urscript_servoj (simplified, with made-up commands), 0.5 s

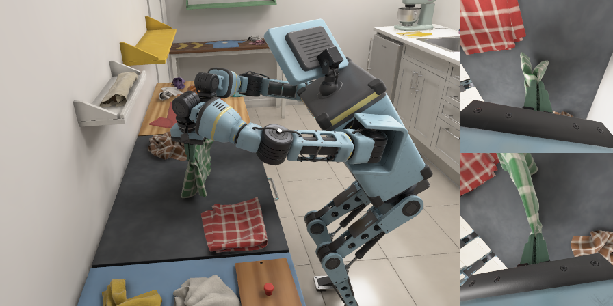R joints 134 7 -77 61 91 -100 -16, 616 -16 987, 9 9 -99, 95 -32 6, 3. L joints 132 16 -74 49 -91 104 -74, 670 158 985, 2 -12 -99, 95 -31 6, 2. Torso joints 303. Base. Camera 582 1317 1600, -4 -88 -46, -100 6 -4
right: servoj([2.3330, 0.1175, -1.3433, 1.0707, 1.5836, -1.7416, -0.2789])
right: rq_move(247)
left: servoj([2.3092, 0.2790, -1.2952, 0.8498, -1.5831, 1.8180, -1.2890])
left: rq_move(249)
set_torso([0.303])
set_base([0.000, 0.000, 0.0000])

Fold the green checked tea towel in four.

right: servoj([2.3447, -0.0369, -1.3524, 0.6790, 1.5293, -1.7046, -0.8271])
right: rq_move(255)
left: servoj([2.2847, 0.3634, -1.2896, 0.9856, -1.6140, 1.7542, -0.9623])
left: rq_move(255)
set_base([0.000, 0.000, -0.0001])
